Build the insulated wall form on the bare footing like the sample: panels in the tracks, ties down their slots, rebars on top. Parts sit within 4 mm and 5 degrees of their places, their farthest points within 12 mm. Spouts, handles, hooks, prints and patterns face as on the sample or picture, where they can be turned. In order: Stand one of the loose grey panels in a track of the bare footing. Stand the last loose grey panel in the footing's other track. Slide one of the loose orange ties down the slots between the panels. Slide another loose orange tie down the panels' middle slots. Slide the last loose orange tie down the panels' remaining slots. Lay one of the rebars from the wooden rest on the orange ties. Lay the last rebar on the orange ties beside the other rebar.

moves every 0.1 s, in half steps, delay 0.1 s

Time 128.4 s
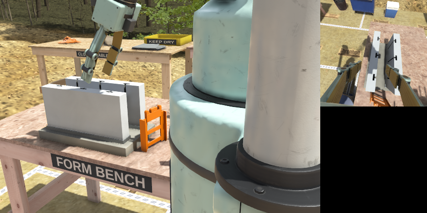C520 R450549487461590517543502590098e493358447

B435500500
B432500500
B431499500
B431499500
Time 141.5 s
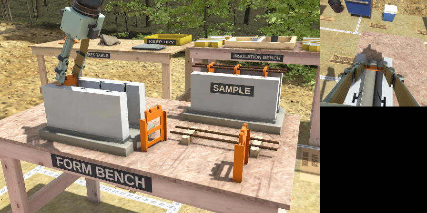C520 R413557521460590519543500590074e514426425

hold
R500504500
R500502500500500500517
hold
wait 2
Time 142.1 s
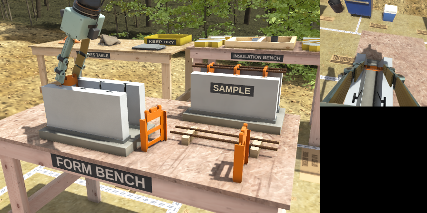C520 R413558521460590519543500590082e514426425

R500500500
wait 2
R500494500
R504486497500500500507
R519472491500502500500
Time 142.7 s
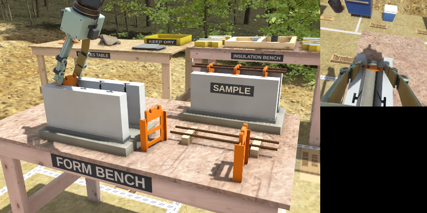C520 R413557521460590519543500590091e514426425

R538464483500504500500
R563466471500506500500
R583478460500508498500
R597490454498508500500
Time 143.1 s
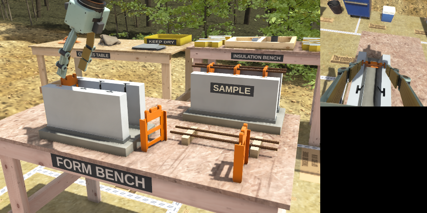C520 R420551518460589520545500589099e518414423

R600496452498508500500
R600502452498508498500
R600502452497508496500
R600500452495508497500
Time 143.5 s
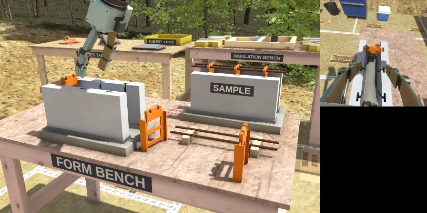C520 R441550508459588524551500586099e528396418

R600502452496508499500
R592502453498508498500
R587502458498508498500
R577508461497506496500
